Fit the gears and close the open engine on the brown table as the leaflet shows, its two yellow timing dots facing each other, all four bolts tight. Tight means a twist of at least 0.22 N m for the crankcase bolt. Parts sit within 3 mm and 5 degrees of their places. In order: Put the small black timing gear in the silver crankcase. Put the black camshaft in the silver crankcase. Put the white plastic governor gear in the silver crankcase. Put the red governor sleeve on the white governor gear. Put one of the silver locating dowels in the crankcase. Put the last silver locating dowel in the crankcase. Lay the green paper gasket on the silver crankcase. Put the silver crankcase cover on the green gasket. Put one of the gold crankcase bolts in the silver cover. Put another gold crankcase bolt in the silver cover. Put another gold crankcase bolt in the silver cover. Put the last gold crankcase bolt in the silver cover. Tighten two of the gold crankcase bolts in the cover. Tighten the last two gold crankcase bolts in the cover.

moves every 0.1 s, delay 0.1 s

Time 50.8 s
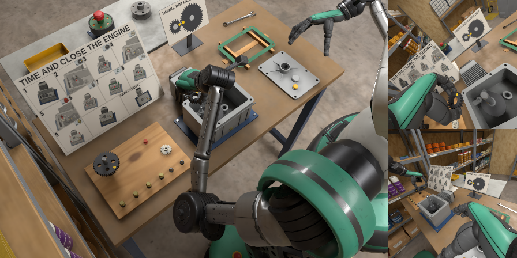C560 R596699444470571436409500542096t515488623i521606624m504606625r487607622l472604602e669697397 L507708401499600499560500420035t515479624i524429626m506429625r490458556l478458551e508697306

L522500512501519499500
L520502511500519499500
L519504510500518500500
L518507509500517500500
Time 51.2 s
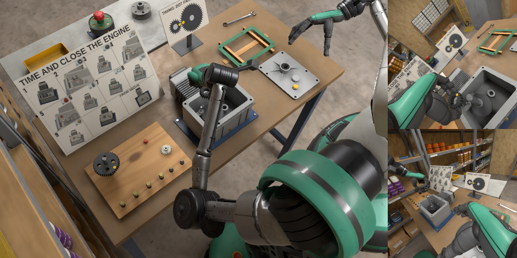C560 R596699444470571436409500542096t515488623i521606624m504606625r487607622l472604602e669697397 L514708405500600499539500408035t515479624i524429626m506429625r490458556l478458551e508697307

L515507507500514500500
L510505505501510499500
L506503503501505499500
hold
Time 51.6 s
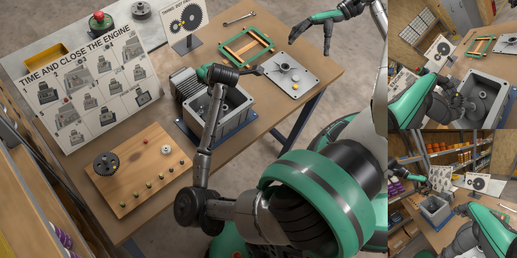C560 R596699444470571436409500542096t515488623i521606624m504606625r487607622l472604602e669697397 L519711408500600500523500403035t515479624i524429626m506429625r490458556l478458551e508697308

hold
L499500500500500500500
hold
hold
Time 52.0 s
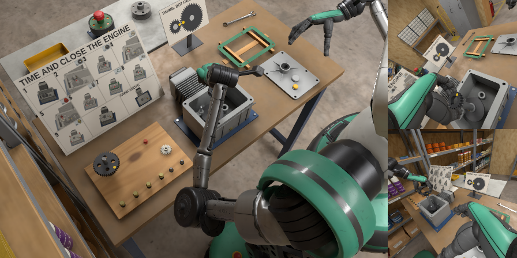C560 R596699444470571436409500542096t515488623i521606624m504606625r487607622l472604602e669697397 L520712408500600500522500402035t515479624i524429626m506429625r490458556l478458551e509697308

L500500500
L500501499500501500500
L501503499500502500500
L501504499500502501500
L500505499
